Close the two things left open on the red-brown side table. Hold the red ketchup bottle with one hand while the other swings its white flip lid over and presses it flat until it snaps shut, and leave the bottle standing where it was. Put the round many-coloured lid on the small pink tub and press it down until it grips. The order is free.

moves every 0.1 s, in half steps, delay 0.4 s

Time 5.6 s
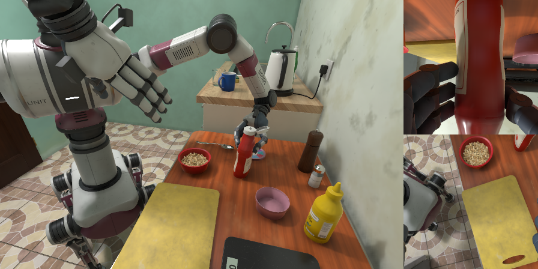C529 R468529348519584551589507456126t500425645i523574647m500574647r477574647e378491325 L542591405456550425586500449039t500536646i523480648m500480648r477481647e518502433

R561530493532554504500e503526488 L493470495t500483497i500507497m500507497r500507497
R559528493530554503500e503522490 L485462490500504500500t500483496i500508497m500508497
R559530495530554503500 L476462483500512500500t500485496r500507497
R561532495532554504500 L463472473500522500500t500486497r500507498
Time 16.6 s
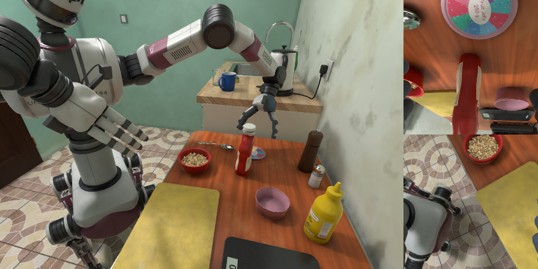C529 R452551354526579555581512443126t500424645i523574647m500574647r477574647e358497312 L559590430473586457588504452122t500571645i523431647m500431646r477432647e515497428

L510526517528500483500e480526449
L507516511520500488500e484516466
L504508504511500493500
hold
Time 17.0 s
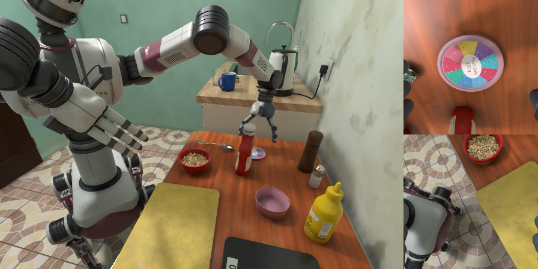C529 R452551354526579555581512443126t500424645i523574647m500574647r477574647e358497312 L563599437493599488588501453122t500571645i523431647m500431646r477432647e509500412

hold
hold
L492516485
L485534472
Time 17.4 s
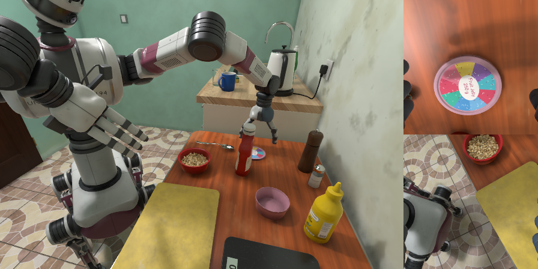C529 R452551354526579555581512443126t500424645i523574647m500574647r477574647e358497312 L564602440500600500588500453122t500571645i523431647m500431646r477432647e505503404

L481544470
L485542476
L490536483
L495532491t500495500i500504500m500505500r500504500
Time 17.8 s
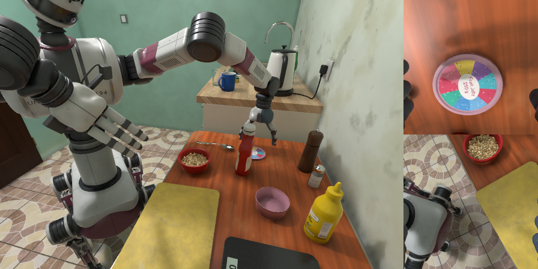C529 R452551354526579555581512443126t500424645i523574647m500574647r477574647e358497312 L563604438500600500588500453122t500571645i523431647m500431646r477432647e505504403

L500528498t500487500i500512500m500512500r500512500
L500526500i500512500m500512500
L500514500t500491500i500511500m500512500r500511500
Lt500494500i500510500m500505500r500510500
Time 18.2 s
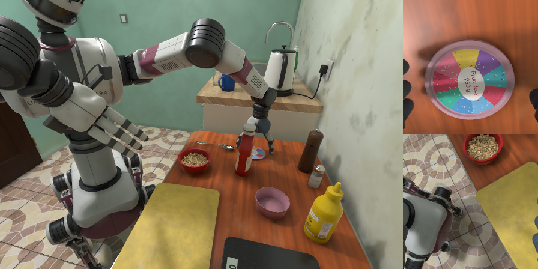C529 R452551354526579555581512443126t500424645i523574647m500574647r477574647e358497312 L560612433500600501588500453122t500571645i523431647m500431646r477432647e504508400

Lt500500502i500501501m500502501r500502501
Lt500494503i500502501m500505501r500503501
Lt500487503i500503501m500510501r500504501
Lm500509501
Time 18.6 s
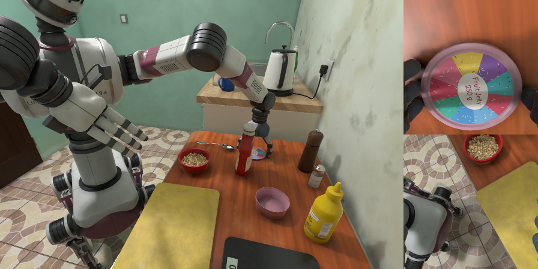C529 R452551354527579555581512443126t500424645i523574647m500574647r477574647e358497312 L560616433500600500588500453101t500561645i523443647m500442646r477442646e505510400

L500506500t500483500i500508500m500513500r500509500
L500504500i500508500
L500488500i500508500m500515501r500509500
L500470500m500516501
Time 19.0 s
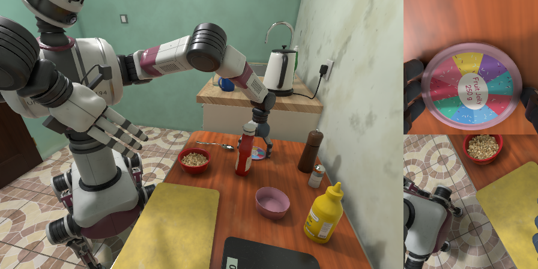C529 R452551354526579555581512443126t500424645i523574647m500574647r477574647e358497312 L560616433500600501588500453101t500560647i523445647m500442647r477444647e505510400

L500452498
L501444492498502500500
L506432483500504500500e475468489
L509418475500506500500e470466484
L510408469500508500500e467464486
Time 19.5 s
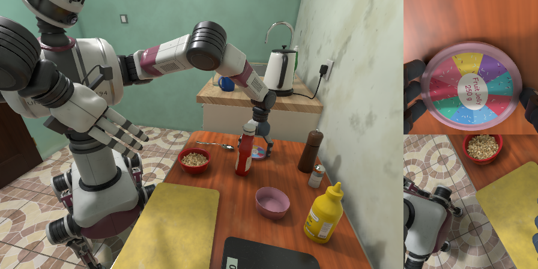C529 R452551354526579555581512443126t500424645i523574647m500574647r477574647e358497312 L560613433500600501588500453099t500560646i523447647m500443646r477447646e505508400

L508406469500508500500
L510406469500508500500
L510408469500508502500
L512408467500508502500
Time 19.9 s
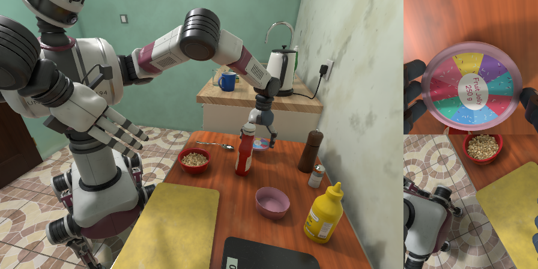C529 R452551354526579555581512443126t500424645i523574647m500574647r477574647e358497312 L561599430500600500587500451099t500560645i523448647m500443646r477447646e500501398

L510410465500510500500
L513414457500512500500
L516422448500514500500e486490496
L522444432500518500500
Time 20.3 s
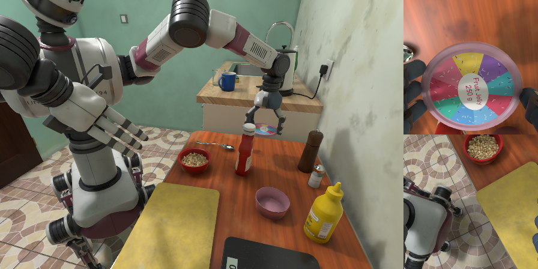C529 R452551354526579555581512443126t500424645i523574647m500574647r477574647e358497313 L563579423500600500584500446099t500560645i523448647m500443646r477447646e493493397

L524468416500520500500
L527492409500522500500
L527514410498522500500
L525544420498522500500
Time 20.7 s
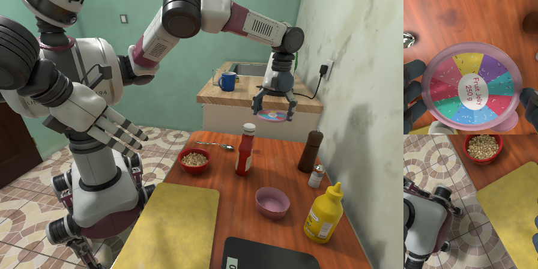C529 R452551355526579555581512443126t500424645i523574647m500574647r477574647e358497312 L566561415500600500579500439099t500560645i523448647m500443646r477447646e489488398

L522566432498518500500
L516580446498514500500
L513588457498510500500
L512592463498510500500
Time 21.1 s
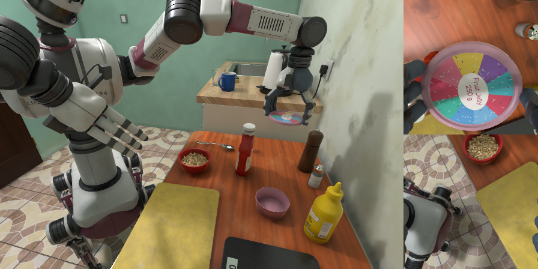C529 R452551355527579555581512443126t500424645i523574647m500574647r477574647e358497312 L571558397500600501569501428099t500560645i523448647m500443646r477447646e492493396

L513592461500510500500e519566490
L511590461500510500500e519568492
L510588465498508498500e519566496
L509572471498506498500
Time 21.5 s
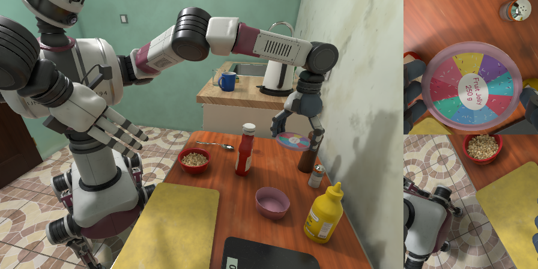C529 R452551354527579555581512443126t500424645i523574647m500574647r477574647e358497312 L575574385500600500561501420099t500560645i523448647m500443646r477447646e497503394

L507552479498506500500
L503528488
hold
L500500500
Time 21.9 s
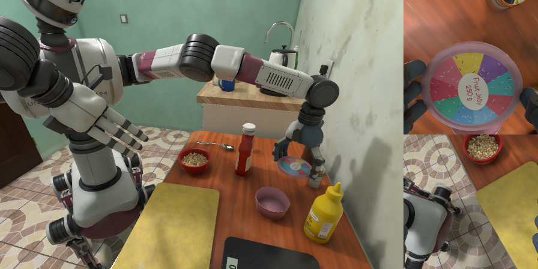C529 R452551354526579555581512443126t500424645i523574647m500574647r477574647e358497312 L577593377500600501555501416099t500560645i523448647m500443646r477447646e501517393

hold
hold
L500500500
L496498498
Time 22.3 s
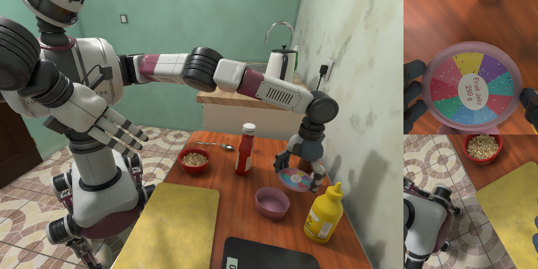C529 R452551354526579555581512443126t500424645i523574647m500574647r477574647e358497313 L578600374499600500553500415099t500560645i523448647m500443646r477447646e503523394

L483500488
L468502478
L453502468
L444502461
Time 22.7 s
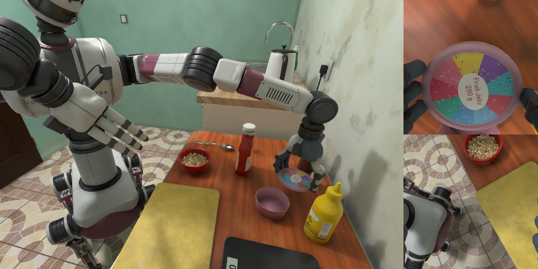C529 R452551354526579555581512443126t500424645i523574647m500574647r477574647e358497313 L578600374500600500553500415099t500560645i523448647m500443646r477447646e503523394

L440504459
L440504459
L446506463502500500500
L455506469e459498473
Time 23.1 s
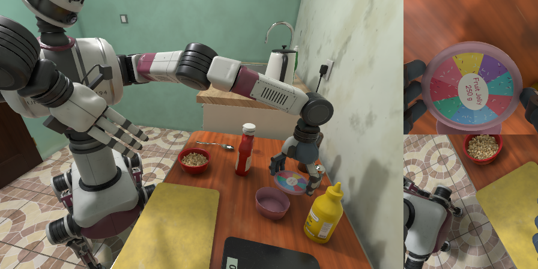C529 R452551354526579555581512443126t500424645i523574647m500574647r477574647e358497313 L572600370500600500553500415099t500560645i523448647m500443646r477447646e498520389

L472514481e476508481
L487522492
L498522500
L500516500
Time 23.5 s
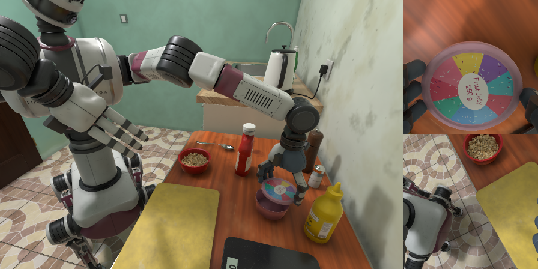C529 R452551354526579555581512443126t500424645i523574647m500574647r477574647e358497313 L560601362500600500553500415099t500560645i523448647m500443646r477447646e488517382

L500512500
L500512500
L500510500
hold
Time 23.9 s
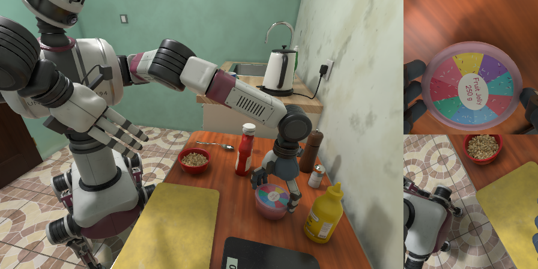C529 R452551354526579555581512443126t500424645i523574647m500574647r477574647e358497312 L556605359500600501553500415099t500560645i523448647m500443646r477447646e484518379

hold
L502504500
L502502500
L502504502
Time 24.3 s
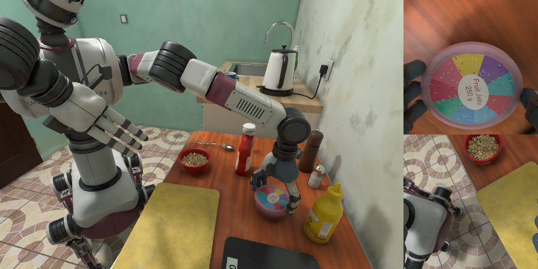C529 R452551354526579555581512443126t500424645i523574647m500574647r477574647e358497312 L556606359500600501553501415099t500560645i523448647m500443646r477447646e485519379

L502506502
hold
hold
L500502500
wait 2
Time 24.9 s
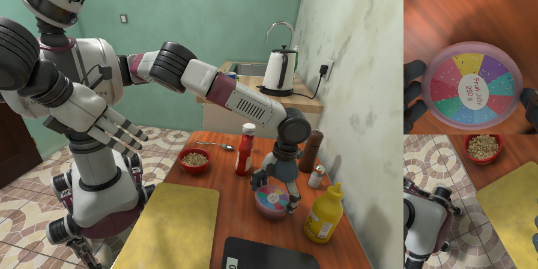C529 R452551354526579555581512443126t500424645i523574647m500574647r477574647e358497312 L556607360500600501553501415099t500560645i523448647m500443646r477447646e485520379

L500500500t500492501i500502500m500507501r500503500
L500498500t500499500i500500501m500500501r500500501
Lt500501500i500498500m500498500r500498500
Lt500503500i500497500m500497500r500497500
Lt500504500i500496500m500497500r500496500
L500498500t500507500i500490500m500493500r500491500
L500492500t500505500i500490500r500491500
L500486500t500494500i500504499m500506500r500505500
L500484500t500482500i500510499m500512500r500511500
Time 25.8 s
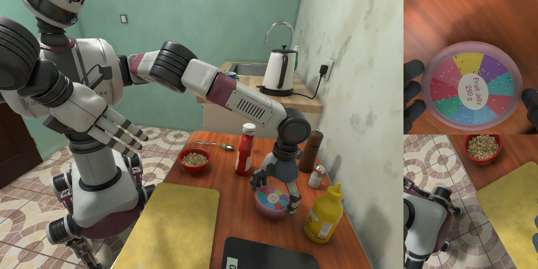C529 R452551354526579555581512443126t500424645i523574647m500574647r477574647e358497312 L556607360500600500553500415105t500563645i523446647m500441646r477445647e485519379

L500486500t500484500m500512500
L500490500i500512500m500512500r500511500
Li500513500m500512500r500512500
Lt500497500i500513500m500512500r500512500
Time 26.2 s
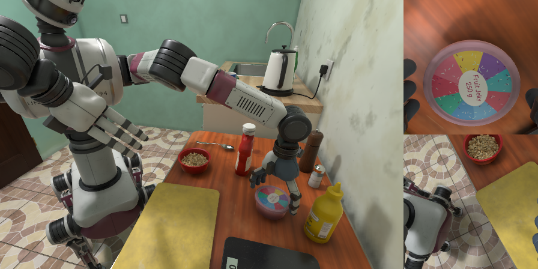C529 R452551354526579555581512443126t500424645i523574647m500574647r477574647e358497312 L556605360500600500553500415108t500564645i523441647m500439647r477441647e485518379

Lt500495500i500505500m500511500r500510500
Lt500492500i500505500m500505500r500505500
Lt500490500i500504500m500504500r500503500
Lt500490500
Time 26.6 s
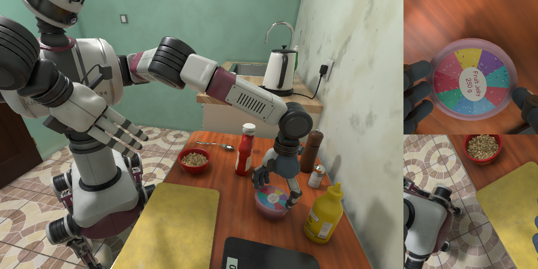C529 R452551354526579555581512443126t500424645i523574647m500574647r477574647e358497312 L556603360500600500553500415080t500552645i523456646m500454646r477455647e484517379

L502502500t500499500i500502500m500503500r500503500
L502508500t500498500m500501500r500501500
L500514500t500497500i500501500m500501500r500502500
L500518500t500491499i500504500m500504500r500504500
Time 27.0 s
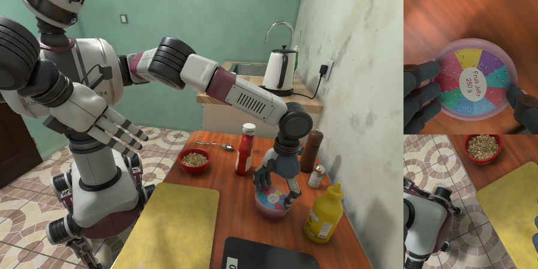C529 R452551354526579555581512443126t500424645i523574647m500574647r477574647e358497312 L556603360500600500553500415066t500545645i523462646m500461646r477462647e485517379

L500522500t500499500i500501500m500501500r500501500
L500528500t500493499i500503500m500504500r500504500
L500532498t500489498i500506499m500506499r500506499
L500532498t500490499i500504500m500505500r500505500
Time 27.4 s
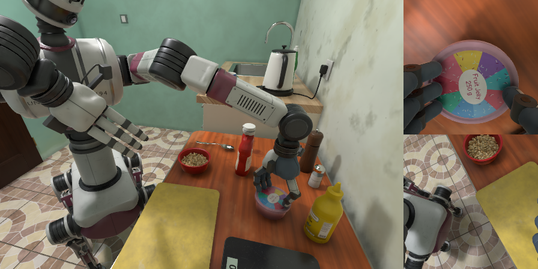C529 R452551354526579555581512443126t500424645i523574647m500574647r477574647e358497312 L557604360500600500553500415061t500542645i523463646m500463646r477463647e485518379

Lt500493499i500503500m500504500r500503500
Lt500496500i500502500m500502500
Lt500498501i500501501m500501501r500501501
Lt500500501
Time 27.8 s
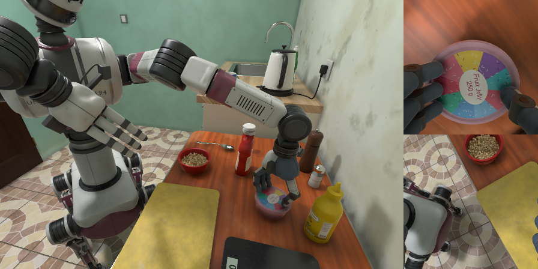C529 R451551355527579555581512443126t500424645i523574647m500574647r477574647e358497312 L556604360500600501553501415058t500539644i523464646m500464646r477464646e486519380

L500518498t500501501i500500501m500500501r500500501
L500496498
L500466498t500504501i500497501m500498501r500498501
L500428498t500514502i500488501m500488501r500488501e486460502
R498494502500500500500 L498398500t500524501i500478500m500478500r500478500e483450506
R498500502 L498396502i500477500m500477500r500477500e487450511
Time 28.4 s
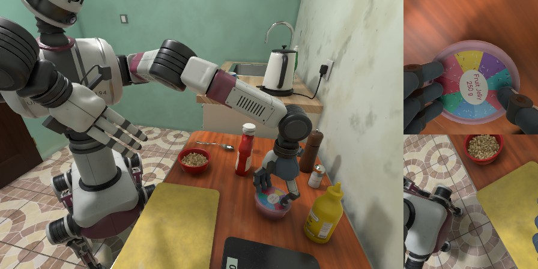C529 R451552355526579555581512443126t500424645i523574647m500574647r477574647e358497312 L557604360500600501553501415055t500536644i523464646m500464646r477464646e486519380

L502414500t500518499i500483499m500483499r500483499e491458511
L502432500
L500458500
L500482500
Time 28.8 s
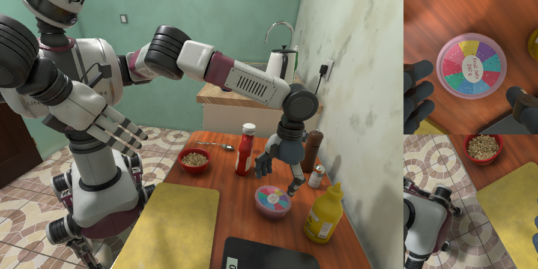C529 R451550355526579555581512443126t500424645i523574647m500574647r477574647e358497312 L556589360500600500553500415083t500550646i523450648m500450648r477450648e483512380

L500498500
hold
hold
Lt500501500
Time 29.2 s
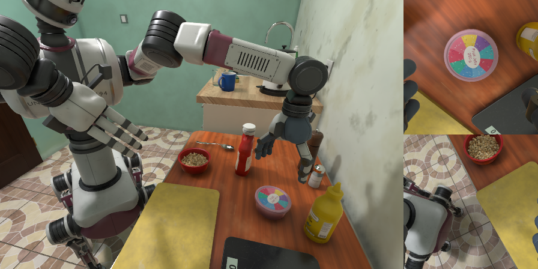C529 R452551355526579555581512443126t500424645i523574647m500574647r477574647e358497312 L557576360500600500553500415107t500563645i523438647m500438647r477438647e481504382

hold
hold
L500504500
hold
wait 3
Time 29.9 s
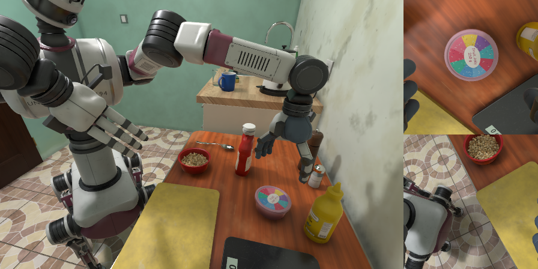C529 R452551355526579555581513443126t500424645i523574647m500574647r477574647e358497312 L557576359500600500553500415110t500565645i523438647m500438647r477438647e482504382

hold
hold
hold
hold
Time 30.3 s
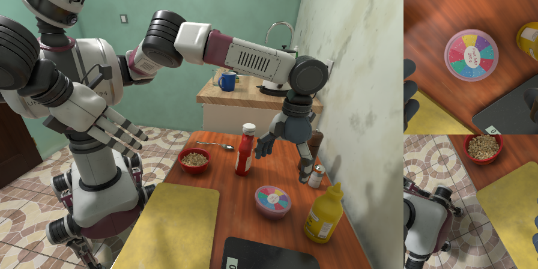C529 R452551355526579555581513443126t500424645i523574647m500574647r477574647e358497312 L556577360500600500553500415110t500565645i523438647m500438647r477438647e482504382

hold
hold
hold
hold
